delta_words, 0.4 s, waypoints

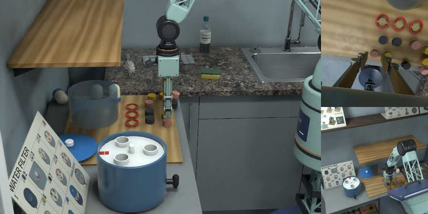R 31 869 1735, 0 100 0, -5 0 100, 55. Camera 946, 0 45 90, 100 0 0

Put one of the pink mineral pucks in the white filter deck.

R down 40 tipaway 0
